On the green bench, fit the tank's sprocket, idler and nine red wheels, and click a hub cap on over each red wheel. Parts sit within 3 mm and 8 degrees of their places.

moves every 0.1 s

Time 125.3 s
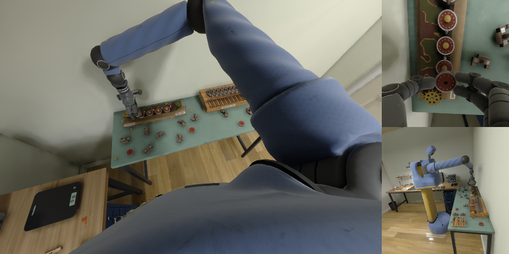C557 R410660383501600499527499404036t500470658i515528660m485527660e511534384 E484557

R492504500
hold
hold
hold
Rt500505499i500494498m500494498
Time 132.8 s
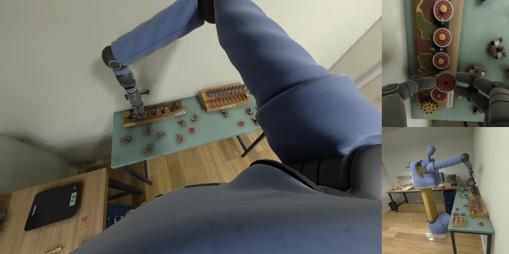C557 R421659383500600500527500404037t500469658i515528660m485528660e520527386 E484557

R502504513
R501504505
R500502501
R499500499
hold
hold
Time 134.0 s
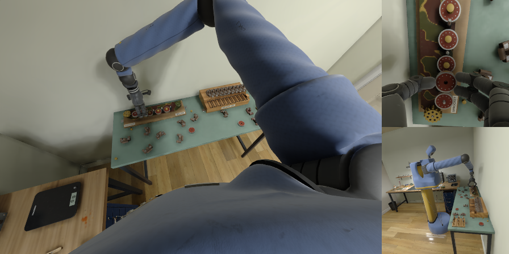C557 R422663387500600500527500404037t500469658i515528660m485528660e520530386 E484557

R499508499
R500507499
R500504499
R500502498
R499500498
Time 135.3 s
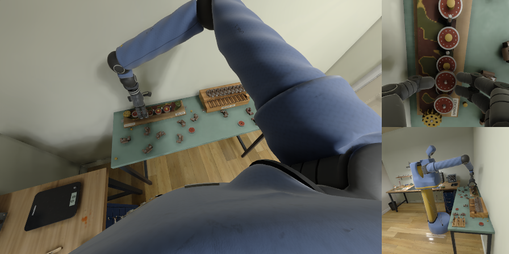C557 R422666387500600500527500404041t500467659i515531660m485530660e519532386 E484557

R504484497t500498500i500503500m500503500
R509480496t500498500m500503500
R522485492e520488503
R536493486e530491505
R545498484i500501500
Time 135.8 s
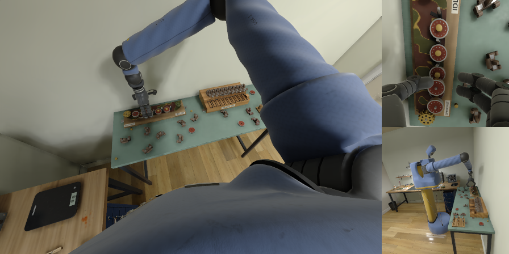C557 R434659383499600501527501404046t500465659i515533660m485533660e529525388 E484557

R549501483499500499500
R551504482
R549505481e543501504
R550506481e542500502
R550506482
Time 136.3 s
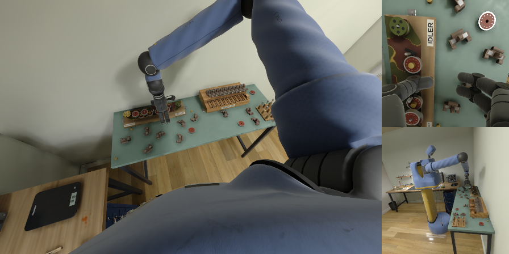C557 R461662373500600500527501404047t500465659i515534660m485533660e552525390 E484557

R551507482
R550508482
R550510482e544507497
R548511483e543507496
R545512483e541509495
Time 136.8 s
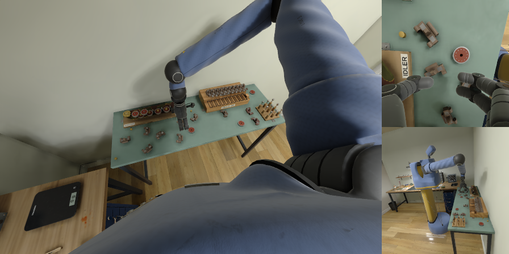C557 R487668364500600500527500404047t500465659i515534660m485533660e576528388 E484557

R542513484e538510494
R532513487e530512495
R522511492e522509497
R512509495
R505506497
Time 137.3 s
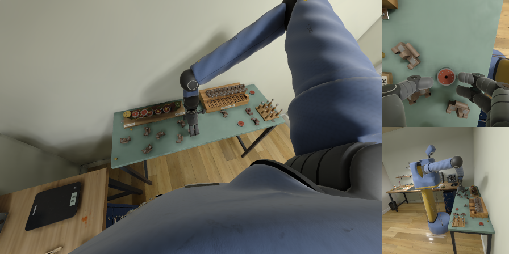C557 R500675360500600500527500404047t500465659i515534660m485533660e588533386 E484557

R501503498
hold
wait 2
R498503499
R497508499
R498510499
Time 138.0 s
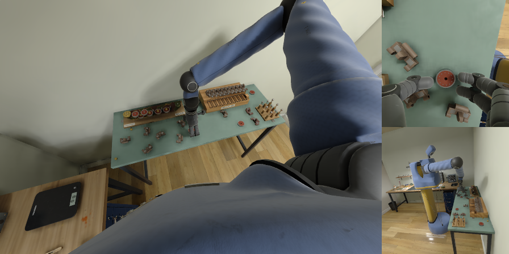C557 R500677360500600500527500404047t500465659i515534660m485533660e588535387 E484557

R499509499
R499507499
R499505499t500503500i500496500m500496500
R499503499t500504500i500495500
R500501499m500496500
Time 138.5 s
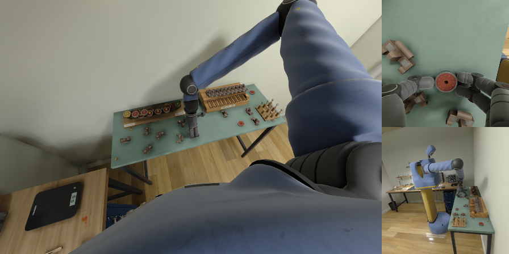C557 R500681360500600500527500404044t500466659i515532660m485532659e587538387 E484557

R500501499t500506500i500496501m500496501
Ri500496501m500496501
Rt500499500i500501501m500500501
Rt500501499i500499499m500499499
Rt500503498i500497499m500497499
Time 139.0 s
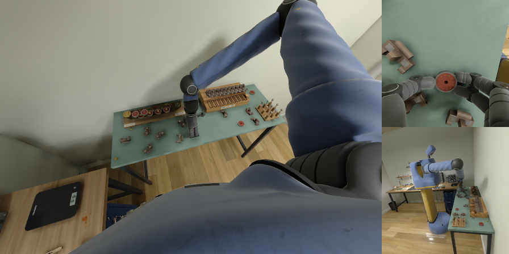C557 R500681360500600500527500404038t500469658i515529659m485529659e587538387 E484557

Rt500506498i500495499m500496499
R499499499
R499492499i500495499m500495499
R496483500
R485475506t500506498e494482500
R472472512e481479502
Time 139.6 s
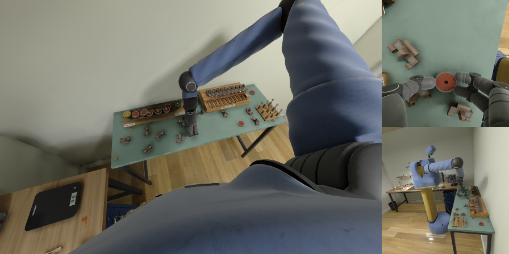C557 R497675361500600500527500404036t500470658i515528660m485528660e586534387 E484557

R461472517e473481504
R455477520e466486504
R452481522e463489504
R451484522e464493504
R450484523e463495503
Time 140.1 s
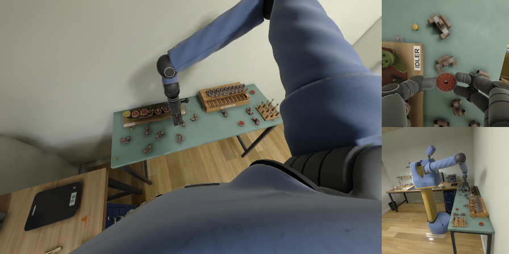C557 R477664371500600500527500404036t500470658i515528660m485528660e567525389 E484557

R451487522e460495501
R450489522e459496500
R449490523
R451494522
R454497521501500501500
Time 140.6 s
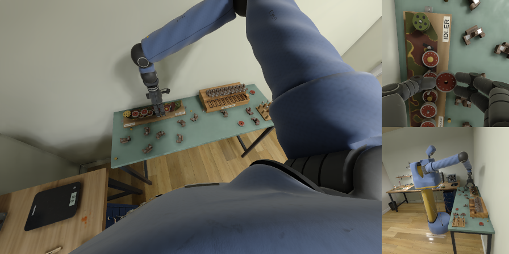C557 R448658385501600499527499404036t500470658i515528660m485528660e544524389 E484557

R464501516
R474504511
R486505505
R494505502
hold
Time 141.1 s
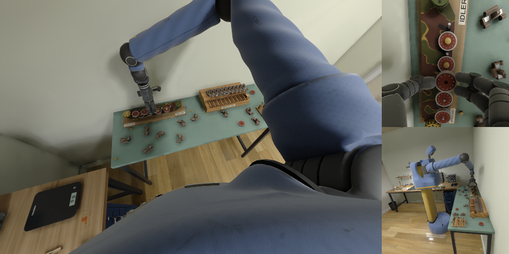C557 R436661391500600500527500404036t500470658i515528660m485528660e534527388 E484557

R499500499
hold
hold
hold
R498501498
R498503498
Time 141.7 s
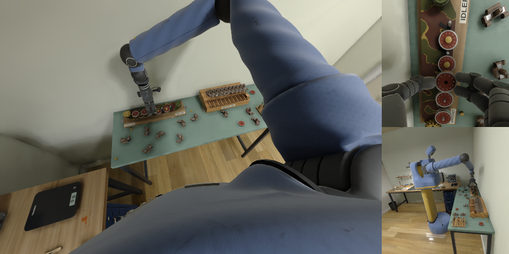C557 R436661391500600500527500404036t500470658i515528660m485528660e533527388 E484557

R498505498e496503500
R499505499
R500506499
R500508499
R500508499
